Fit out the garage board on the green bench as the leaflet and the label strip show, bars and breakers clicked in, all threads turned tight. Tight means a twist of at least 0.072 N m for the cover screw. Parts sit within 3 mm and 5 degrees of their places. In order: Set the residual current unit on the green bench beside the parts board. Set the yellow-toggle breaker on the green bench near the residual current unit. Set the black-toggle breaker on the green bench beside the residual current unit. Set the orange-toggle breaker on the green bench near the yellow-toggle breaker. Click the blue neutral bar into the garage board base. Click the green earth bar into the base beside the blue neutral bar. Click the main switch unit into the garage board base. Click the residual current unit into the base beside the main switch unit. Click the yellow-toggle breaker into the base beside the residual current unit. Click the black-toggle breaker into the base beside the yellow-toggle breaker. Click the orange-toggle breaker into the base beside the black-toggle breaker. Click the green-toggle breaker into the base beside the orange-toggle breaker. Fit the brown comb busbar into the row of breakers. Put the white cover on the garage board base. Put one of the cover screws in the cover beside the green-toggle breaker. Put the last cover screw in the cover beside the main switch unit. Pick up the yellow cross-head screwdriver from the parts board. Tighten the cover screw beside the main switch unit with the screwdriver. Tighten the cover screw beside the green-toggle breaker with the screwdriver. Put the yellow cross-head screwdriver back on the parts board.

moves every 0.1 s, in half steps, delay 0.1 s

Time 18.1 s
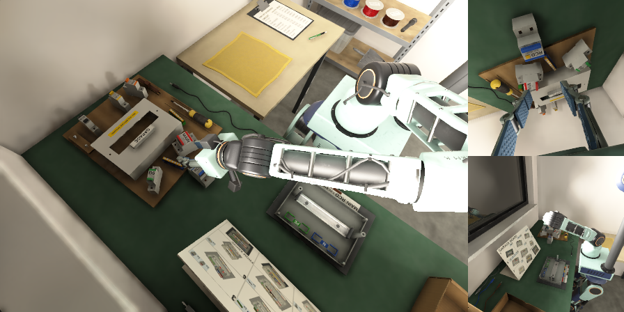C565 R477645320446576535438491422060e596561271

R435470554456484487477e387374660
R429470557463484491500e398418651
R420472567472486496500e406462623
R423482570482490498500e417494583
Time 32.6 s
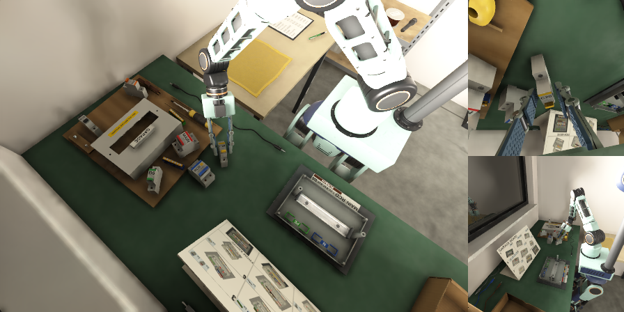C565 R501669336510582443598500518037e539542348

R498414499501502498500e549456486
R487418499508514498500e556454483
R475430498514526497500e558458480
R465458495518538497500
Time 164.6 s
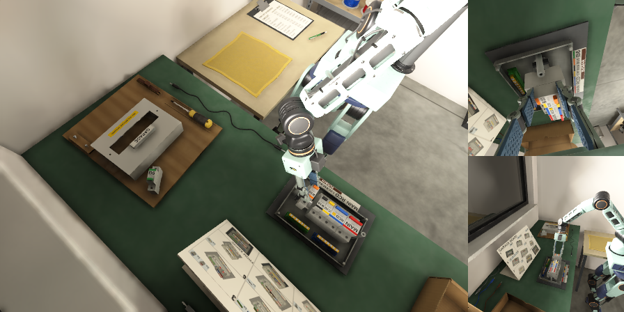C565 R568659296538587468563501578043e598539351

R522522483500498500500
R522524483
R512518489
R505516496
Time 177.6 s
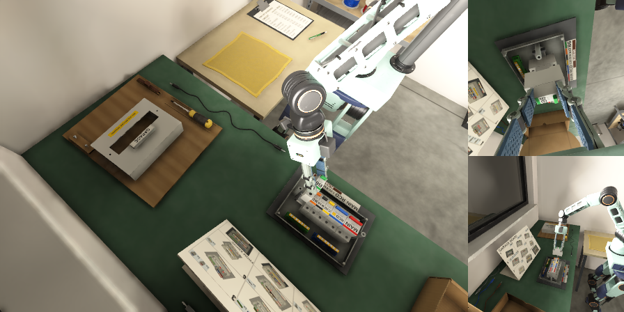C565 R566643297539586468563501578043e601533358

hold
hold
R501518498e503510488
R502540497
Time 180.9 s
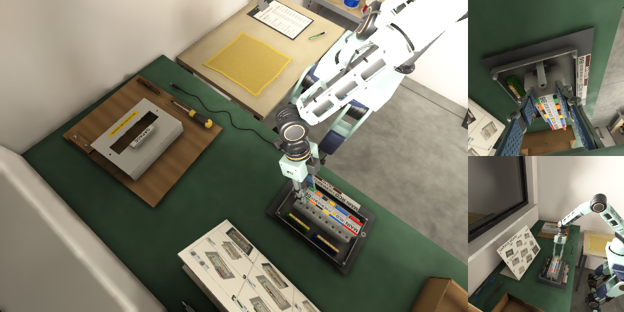C565 R567666297538587469563501578043e597543348

hold
R500498500500500500510
R500498500500500500509
hold
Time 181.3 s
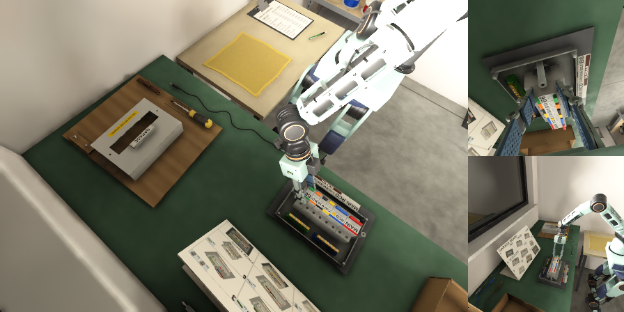C565 R567665297538587468563501578050e597543348

hold
R500502500
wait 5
R500476500
R499448502e519474519
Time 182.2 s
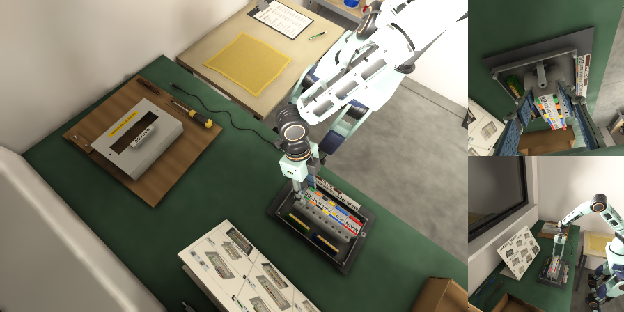C565 R567665297538587469563500578052e597542348

R493426507501502503500e527460531
R483418515502506508500e532452544
R460434537503516521500e540446556
R438456558505524534500e546446562
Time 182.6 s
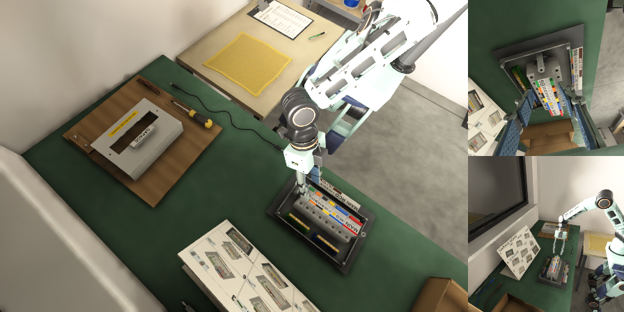C565 R564649299532589468565504576052e604532358

R422468571503530540500e545448567
R413472578504534543480
R407476583503536540500
R406478585504536535500
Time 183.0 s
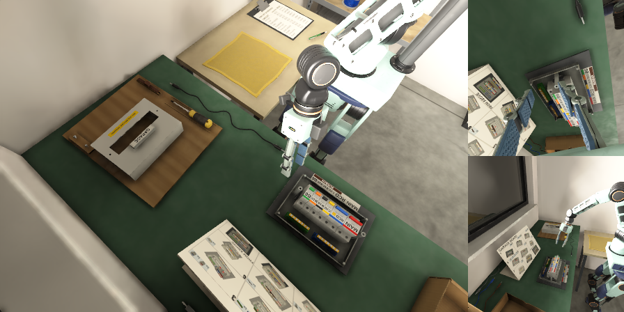C565 R547642315497594466577523559047e612522372

R405480587503534528500e512486529
R405482587502534523500e504496512
R404486588504534517500
R403488590503534514500
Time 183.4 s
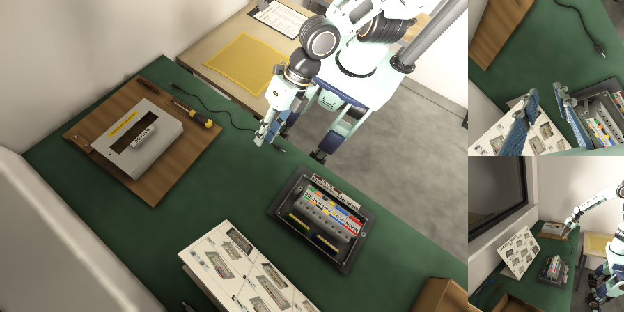C565 R529638331474592470583537541032e613520377

R404490588501530510500
R404492588500530504500e461514480
R404496588498530503500e453520473
R406500585500530504500
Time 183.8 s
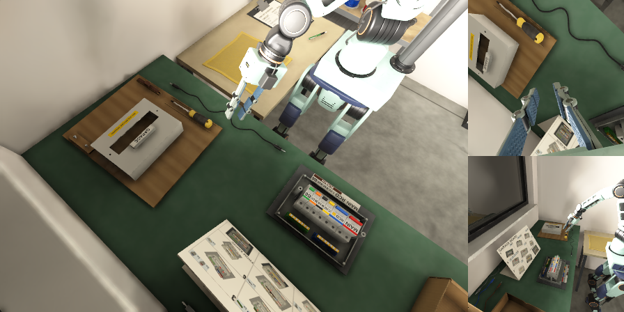C565 R506635353461590479589543518032e604523374

R406502589498530503500
R406502589498530503500
R406506589496530502500e428532487
R409508584492528502500e423538491
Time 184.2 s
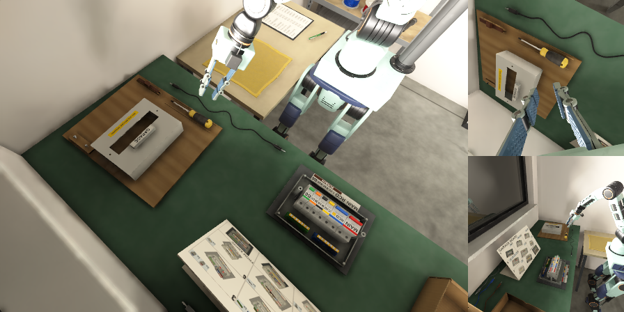C565 R488635370456589486590544500032e593527371

R415510579490524501500
R424510572488522500500
R441508555491518499500
R460506536494512498500
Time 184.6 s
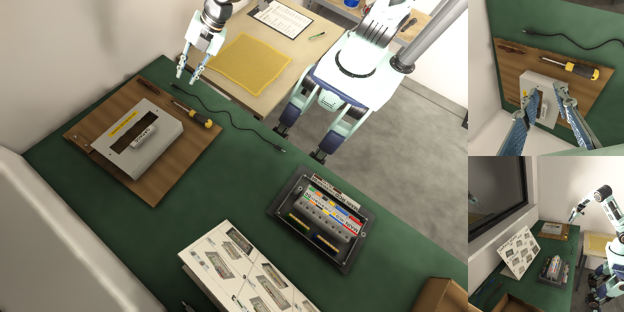C565 R468638389454588488588542478032e573537373

R476504520496506500500
R482504517496504500500
R472506525494508498500e470518510
R456508541488512497500e449532520
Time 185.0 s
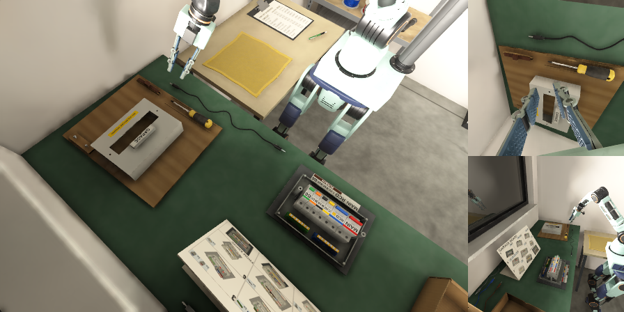C565 R463639393455588487587541472032e569539374

R437516559478514493500e425548545
R424520572471516489500
R411524581462518485500
R411528581456518484500
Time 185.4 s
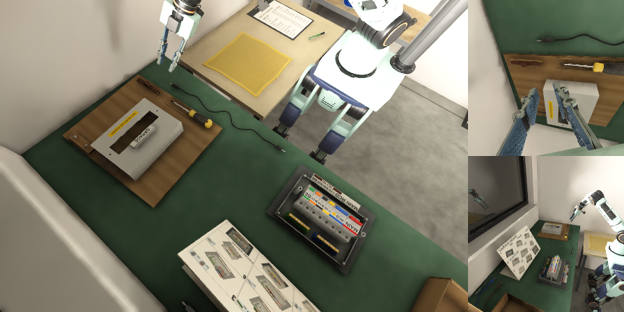C565 R448642407459588477585528456032e547554390

R424534572457514485500
R439538559464512489500
R459552538475508494500
R477566521486504496500
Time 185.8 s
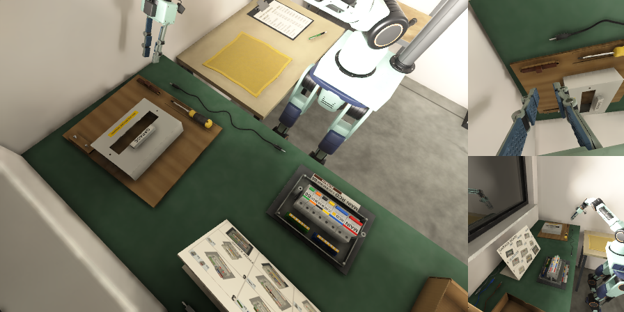C565 R434649420466584458583505444032e535573412

R489564507
R494552501
R498530499499502502500
hold
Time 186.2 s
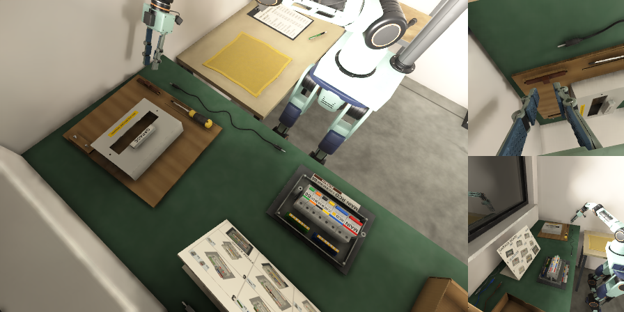C565 R431663423467582453582500442032e532587421

hold
hold
hold
R495518490
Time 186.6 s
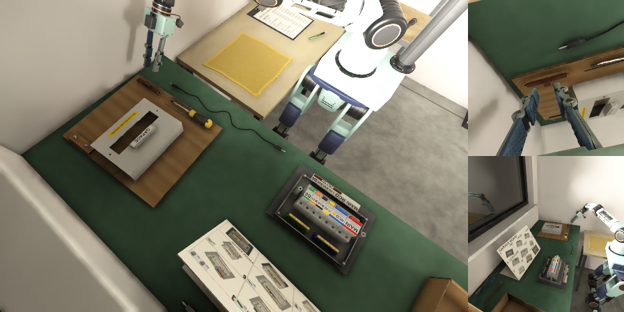C565 R431664423467582453581500442032e532586420

R487536480
R482550472
R480548476502500501500
R485538479
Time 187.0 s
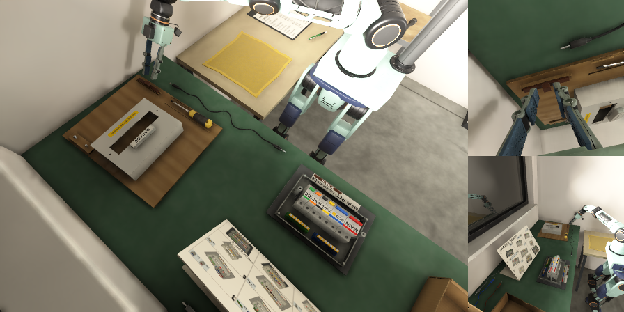C565 R427673417467582454581500442032e531595421

R488526485
R493512493
R498504499
hold
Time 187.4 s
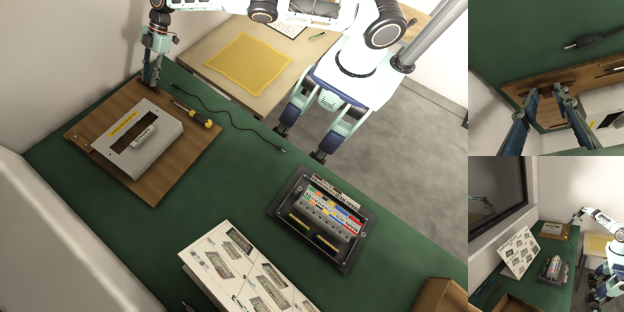C565 R426676416467582454581500442032e531599421

hold
hold
R500500500500500500468
hold
hold
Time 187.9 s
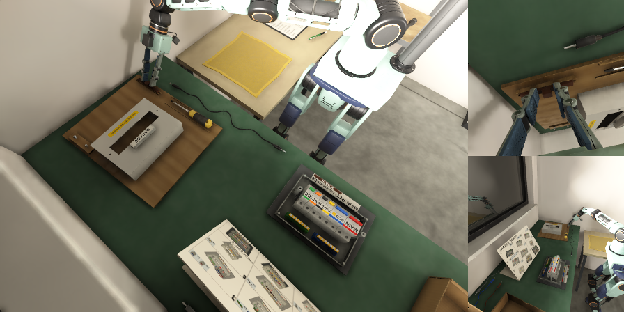C565 R426676415466582454581501442026e531599421

hold
hold
hold
hold
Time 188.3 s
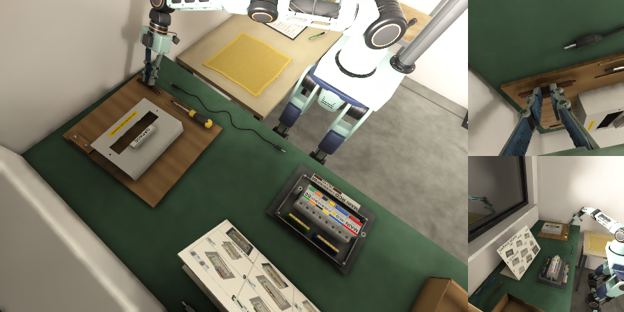C565 R426676415466582454581500442017e531599421

hold
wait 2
R500476500
R500448500e499472490
R501420498
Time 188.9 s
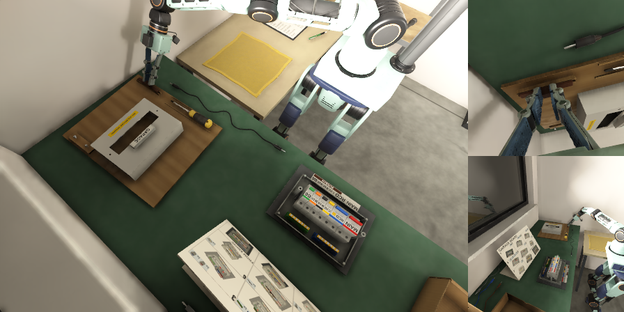C565 R426675416466582454581500442017e531598421

R501410498
R501404498
R506406494502500501500
R519420481510502504500
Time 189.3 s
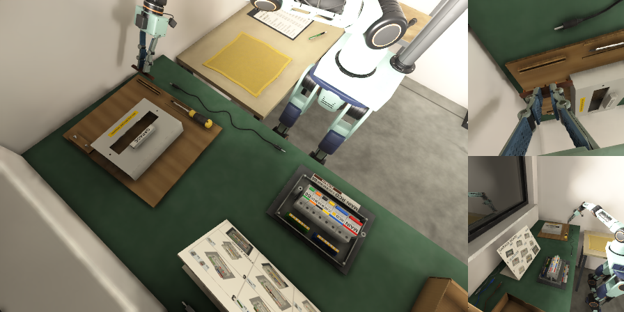C565 R426656415466582454581501442017e532587419

R532432468517504506500e534390401
R544440457522506509500e551386381
R555444450529508511500e573388373
R568448441533510511500e593396372
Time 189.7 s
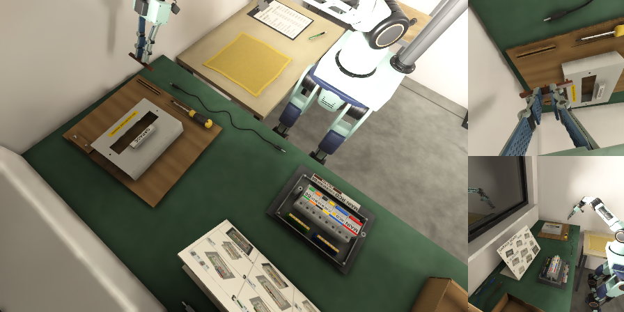C565 R433639408459585466578513439017e543559394

R579456431530508509500e603412383
R580468430523506508500e600432405
R566480440515504502500
R553490450507504500500
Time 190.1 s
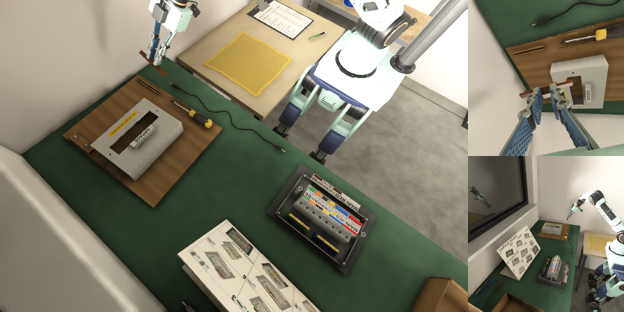C565 R448631395451586484574530439017e560545377

R531498470503502499500
R519500481503500499500
R527500477
R541500462501500498500
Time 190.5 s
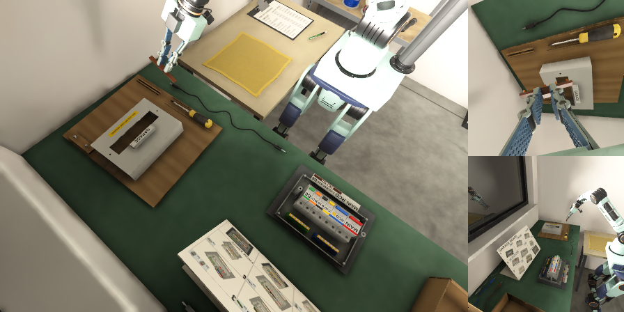C565 R457629387451586488572533439017e571540370

R563498441e559478471
R580500425499500497500e574474466
R589502415496500495500e580472475
R592504414494500491500e576474484
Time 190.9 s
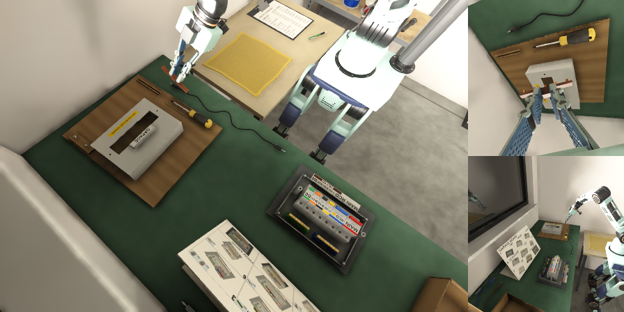C565 R471629374451587487573532439017e586534364

R593506412491500492500e573474494
R593506412489498491500e570476502
R595508413488498490500e564478507
R593510412485498490500e558478513
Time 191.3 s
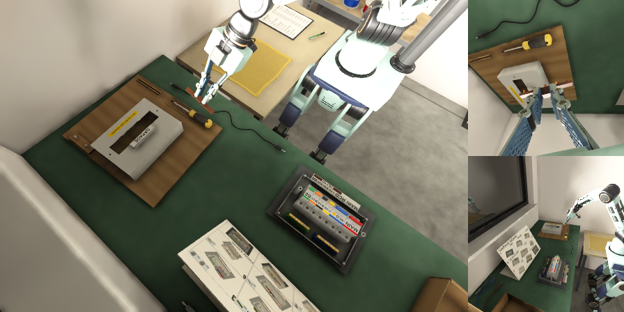C565 R492630355456588481574524438017e602528364

R593514412484496492500e552478519
R592520414484496492500e543480522
R591528416481498493500e531482526
R586538417479498496500e516484527
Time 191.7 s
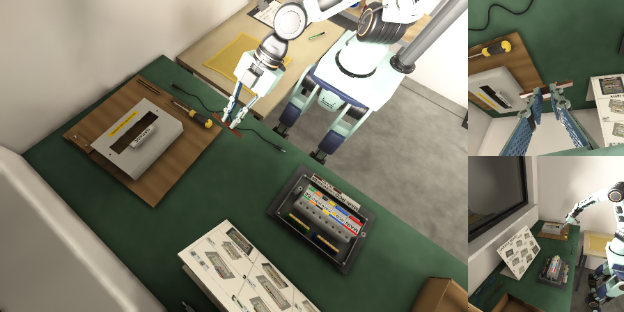C565 R512634336461587470577512437017e612524369

R580544423479496499500e502488523
R570542433482498498500
R554534451487498499500
R537524467491498499500
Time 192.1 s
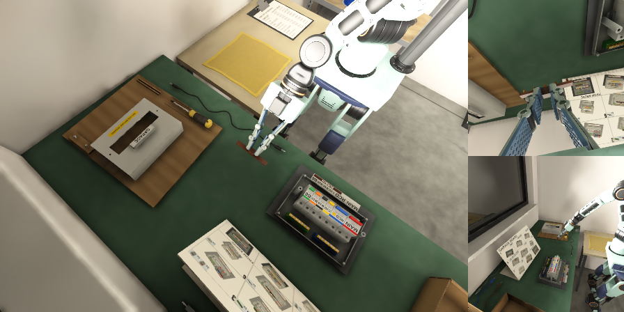C565 R527642321463583459577503437017e612523372

R518512483
hold
hold
hold
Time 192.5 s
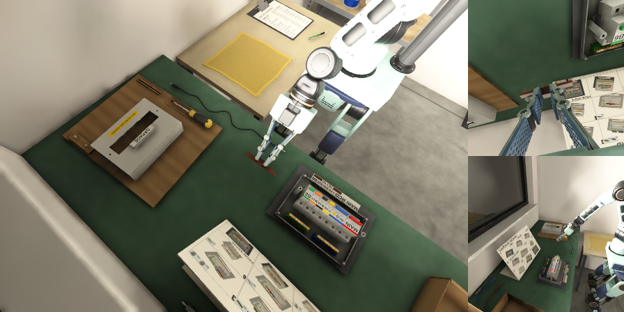C565 R532646317464582455578500437017e612523370

hold
hold
B499503500
B497507500
R501500498499500502500 B495513500
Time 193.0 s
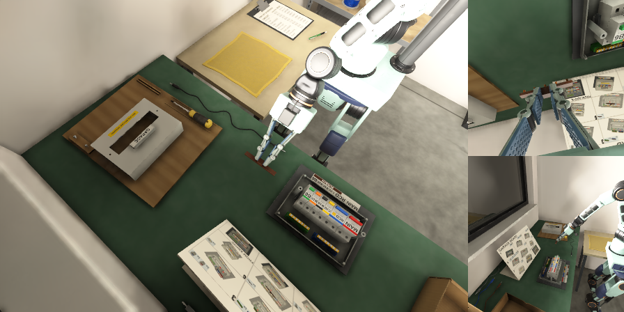C565 R533646317464582455578500437017e614523370

B494518501
B493522501
B491526500
R502498501 B490530500
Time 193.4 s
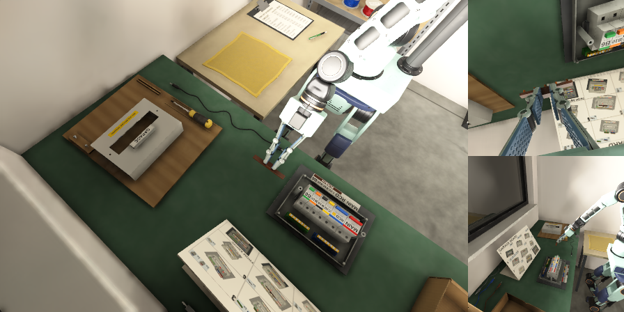C565 R541646313463581455578500437017e623523366

B489532501
B488535501
B487536501
B487537501
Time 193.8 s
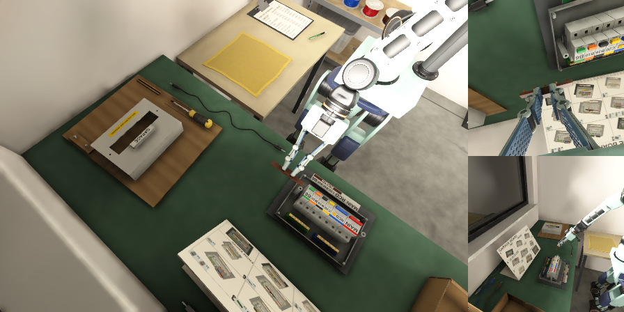C565 R554645309463581455578500438017e634523362

B488537501
B488536500
B488534500
B489531501
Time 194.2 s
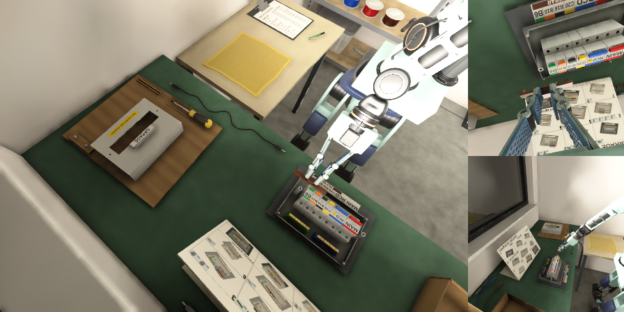C565 R572645302463581455578500438017e653523355

B490529501
B491525500
B493521500
B495516501
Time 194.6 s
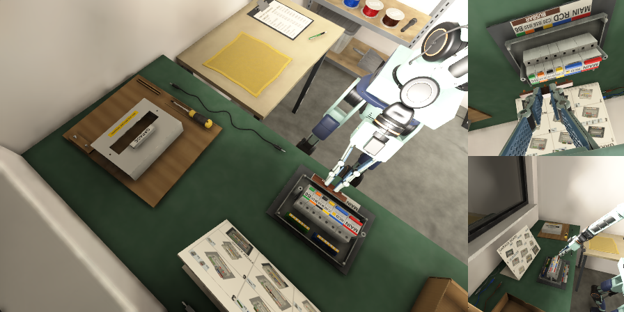C565 R584645297463581455578500438017e665523351

B496511501
B498506500
hold
hold
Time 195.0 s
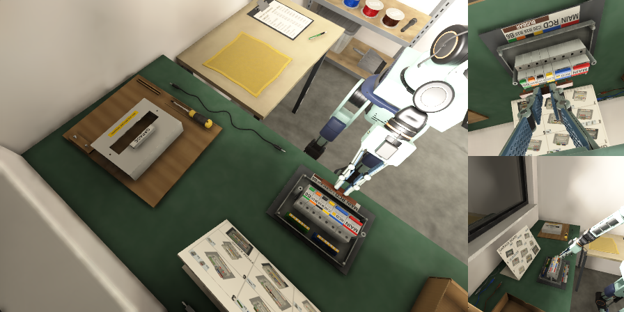C565 R588645296463581454578500438017e668523350

hold
hold
R494516506500502500500
R490534512
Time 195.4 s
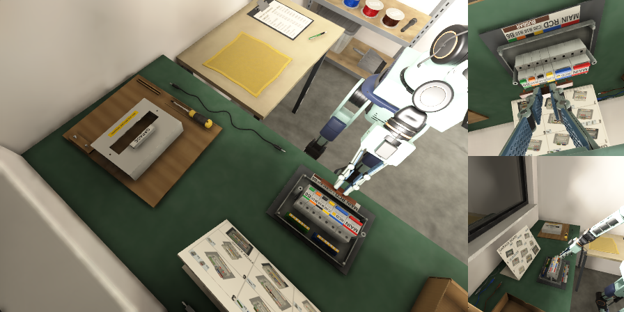C565 R588646296464581454578500438017e667524348

R491550511
R495556504
R497550501501502503500
R500538500
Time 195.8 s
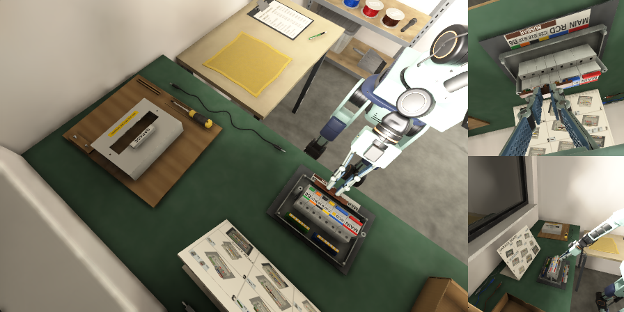C565 R586655297463581455578500437017e666530339

R502520501500500500500
hold
R500500500
hold
